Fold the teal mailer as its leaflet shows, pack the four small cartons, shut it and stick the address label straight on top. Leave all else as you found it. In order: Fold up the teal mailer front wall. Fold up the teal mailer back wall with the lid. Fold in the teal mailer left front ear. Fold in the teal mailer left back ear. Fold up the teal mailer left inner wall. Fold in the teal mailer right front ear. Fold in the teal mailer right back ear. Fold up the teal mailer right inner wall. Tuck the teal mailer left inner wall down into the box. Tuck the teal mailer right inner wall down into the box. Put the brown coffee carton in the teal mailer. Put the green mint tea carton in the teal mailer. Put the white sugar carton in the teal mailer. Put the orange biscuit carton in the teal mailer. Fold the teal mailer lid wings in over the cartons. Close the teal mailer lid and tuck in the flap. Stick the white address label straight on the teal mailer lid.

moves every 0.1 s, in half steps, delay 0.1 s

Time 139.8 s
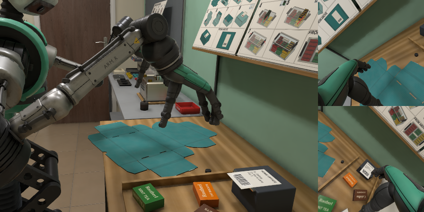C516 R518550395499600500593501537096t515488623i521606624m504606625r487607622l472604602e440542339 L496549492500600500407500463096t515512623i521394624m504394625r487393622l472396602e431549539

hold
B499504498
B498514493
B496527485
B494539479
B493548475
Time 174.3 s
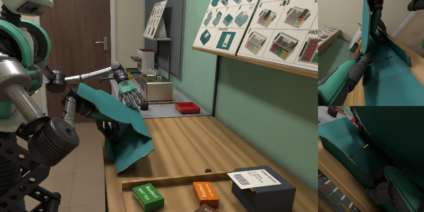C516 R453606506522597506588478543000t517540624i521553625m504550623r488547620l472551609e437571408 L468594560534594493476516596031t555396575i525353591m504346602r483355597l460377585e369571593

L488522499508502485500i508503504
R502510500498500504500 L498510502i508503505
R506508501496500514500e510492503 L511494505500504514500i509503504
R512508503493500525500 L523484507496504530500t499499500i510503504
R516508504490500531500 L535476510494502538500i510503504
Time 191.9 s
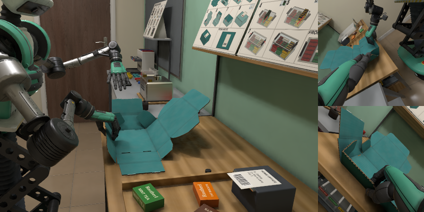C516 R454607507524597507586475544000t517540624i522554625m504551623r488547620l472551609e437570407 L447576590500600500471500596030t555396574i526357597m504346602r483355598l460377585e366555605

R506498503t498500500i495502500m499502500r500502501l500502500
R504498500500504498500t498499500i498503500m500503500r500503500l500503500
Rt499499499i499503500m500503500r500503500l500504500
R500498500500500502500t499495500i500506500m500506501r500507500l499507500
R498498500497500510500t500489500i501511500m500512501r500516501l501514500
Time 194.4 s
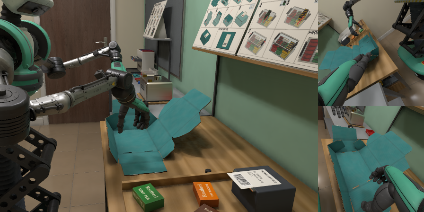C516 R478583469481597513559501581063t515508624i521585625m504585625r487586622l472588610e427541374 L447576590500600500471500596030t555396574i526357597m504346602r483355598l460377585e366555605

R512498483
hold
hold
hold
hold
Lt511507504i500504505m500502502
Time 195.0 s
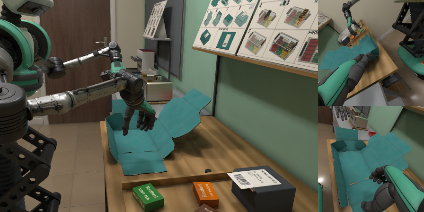C516 R481582465478597513553501584063t515508624i521585625m504585625r487586622l472588610e427540373 L447576590500600500471500596030t555396574i526357597m504346602r483355598l460377585e366555605

R500500500 Lt523532520i498511512m500510509r501505506l501501502
Lt515562538i496526521m500525518r502512511l503503504
Lt481586546i495528520m500536518r504528520l507509510
Lt442588532m500534513r504527516l510516515
Li499513507m500523506r503523512l508512511
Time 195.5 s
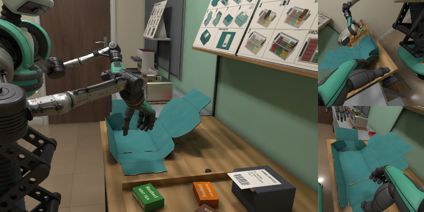C516 R481582465478597513554501584063t515508624i521585625m504585625r487586622l472588610e427540373 L447576590500600500471500596071t565466618i522383619m504377622r485374613l465382592e366555605

Lt468531500i500509504r501513505
Lt488512497m500505501l502504503
Lt494504498l501503502
Rt500498501i499503501m500495499r500499500 Lt495502499
Rt500492501i497510501m500481490r500484496l501493501
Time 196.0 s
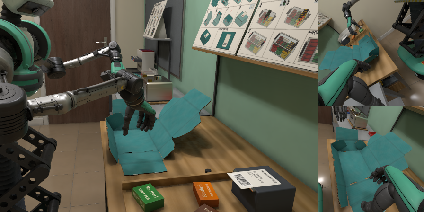C516 R481582465478597513554501584063t515508624i521586625m504585625r487586622l472588610e427540373 L447576590500600500471500596096t517512623i521394624m504394625r487393621l472396602e366555605

Rt500485500i495516499m501462470r501462478l504469495
Rt500483498i495515498m502465455r502458458l507451474
Ri497510498m502479461r503472455l505460454
Rm501494478r502490469l503482458
Rm500499492l500500475
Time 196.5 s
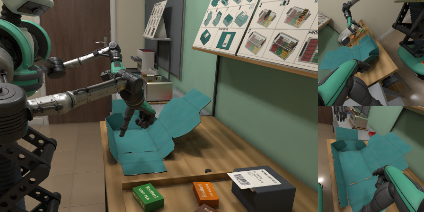C516 R481582465478597513554501584070t515489623i516605624m506544579r490541577l479537576e427540373 L447576590500600500471500596096t515512623i521394624m504394625r487393621l472396602e366555605

Rl500501493
Rm500500499r500500495l500501496
hold
Rr500500498
Rr500500499 L502500482498492500500t500490501i500509501m500505500r500506500l500503502
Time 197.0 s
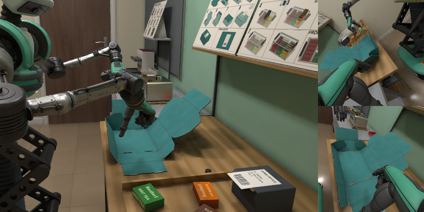C516 R481582465478597513554501584071t515488623i516604624m506543574r490540566l479539560e427540373 L447576590500600500471500596096t515512623i521394624m504394625r487393621l472396602e366555605

L508500451498476498500
L511502427498466496500t500491501m499505500r500506500
L510502417498462496500t500493500i500505500m499505500r500506500l501503501
L510502417498460496500t500493500i500505500m500505500r500506500l501504502
L512502417497460494500t500493500i500505500m500505500r500506500l500502501e484526484
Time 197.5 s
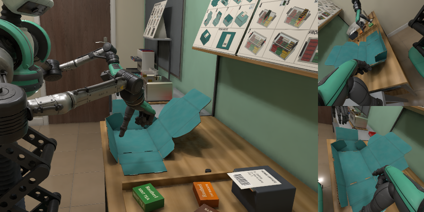C516 R481582465477597513554501584071t515488623i516604624m506543574r490540566l479539559e427540373 L449577577502600499452502588085t515502624i521404625m504400625r487400621l472399604e361558603

L512502419497460494500t500493500i500505500m500505500r500506500l500499500e490528483
L512502419496460496500t500493500i500505500m500505500r500506500l500502501e498524484
L512502417498462496500t500493500i500506500m500505500r500506500l500503502e506520485
L512502417498462496500t500495500i500505500m500505500r500506500l500504502e516524482
L510502417498460496500t500495500i500505500m500505500r500506500l500504502e525530477
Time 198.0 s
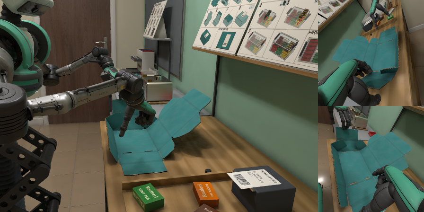C516 R481582465478597513554501584071t515488623i516604624m506543574r490540566l479539559e427540373 L452577554506600500422505563064t515490624i521414625m504408625r487411621l472404606e360563599

L512502417497460494500i500505500m500505500r500506500l500502501e536538470
L512502417497462494500t500496500i500505500m500505500r500505500l500504501e545542461
L512504419496462496500i500505500m500505500r500505500l500504502e554546450
L510504419498460496500t500497500i500505500m500505500r500505500l500504501
L508508416498460496500t500497500i500505500m500505500r500505500l500508501
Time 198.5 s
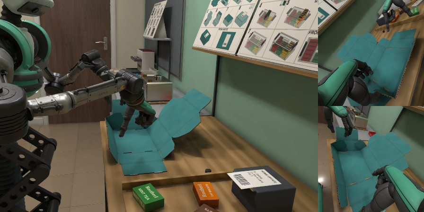C516 R481582465478597513554501584071t515488623i516604624m506543574r490540566l479539559e427540373 L455578533510599500406510532051t515485624i521421625m504416625r487419621l472409608e370573591

L498514417499460494500i500505500m500505500r500505500
L485522422499460494500t500497500i500505500m500505500r500505500l500506500
L474526426498466496500t500497500i500505500m500505500r500505500l500505500
L472530430498476498500i500505500m500505500r500504500l500505500
L475542441500486498500t500497500i500505500m500505500r500504500l500505500
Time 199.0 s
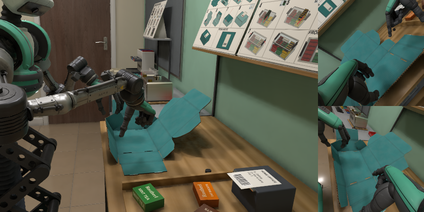C516 R481582465478597513553501584071t515488623i516604624m506543574r490540566l479539559e427540373 L453583512514599502401514500039t515481624i521429625m504424625r487427621l472419609e381584573

L479558457t500497500i500505500m500505500r500504500l500505500
L492566479t500497500i500505500m500505500r500504500l500505500
L510566497t500497500i500505500m500505500r500504500l500505500
L526560505t500497500i500505500m500505500r500504500l500505500
L529558508t500497500i500505500m500505500r500504500l500505500
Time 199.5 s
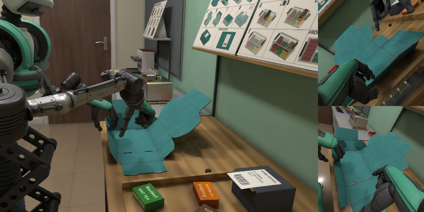C516 R481582465478597513554501584071t515488623i516604624m506543574r490540566l479539559e427540373 L451598505514599503401514496028t515477624i521436625m504431625r487433621l472427609e376587568

L523544507t500496500i500505500m500505500r500504500l500505500
L511522505t500496500i500505500m500505500r500504500l500505500e499494510
Lt500496500i500505500m500505500r500504500l500505500
Lt500496500i500500499m500505500r500504500l500505500
Lt499496500i500499500m500505500r500504500l500505500
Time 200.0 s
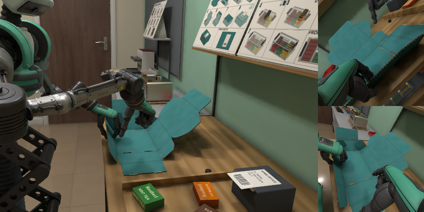C516 R481582465478597513554501584071t515488623i516604624m506543574r490540566l479539559e427540373 L455605506514599503401515496016t516471624i521443626m504439625r487439621l472435609e375586570

Lt499496500m500505500r500504500l501505500
R489502495502500500500 Lt500496500m500505500r500504500l501506500
R465510486506500503500 Lt500496500m500505500r500504500l500505500
R448516478507500507500 L502500500t500495500m500505500r500504500l500505500
R442518477507498507500 L504500500t500496500r500505500l500505500
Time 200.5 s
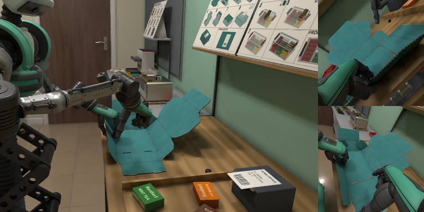C516 R476584464476596516554500584071t515488623i516604624m506543574r490540566l479539559e424538371 L455605506514599503401514496007t515466624i521441626m504446626r487445621l472443609e375586570

R444516477507498507500 L506500501t500496500m500500499
R446518478507498507500 Lt500495499i500504499m500502499r500504500l500504500
R447518476509500507500 L508500501499500506500t502484494i499510497m500505498
R445518475509500507500 L516500504496500518500t503475488i499515494m501509496
R445518475507500507500 L518500504496500520500t503473486i499514493m501509495
